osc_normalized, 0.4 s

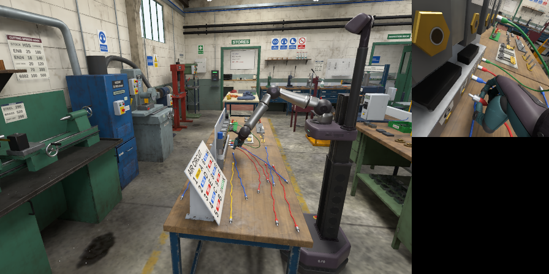R 674 -54 55, 36 0 -93, 0 -100 0, 2, tips 19 34 106, 19 57 108, 6 45 62, -10 44 55, -22 42 50. Base. Camera 596 1656 709, 17 -94 -31, -99 -17 -2

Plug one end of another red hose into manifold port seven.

[0.021, -0.003, -0.005, -0.001, 0.001, 0.034, 1.00, 0.000, 0.000, 0.000, 0.000, 0.000, 0.000, 0.000, 0.000, 0.000, 0.000, 0.000, 0.000, 0.000, 0.000, 0.000, 0.000, 0.000, 0.000]
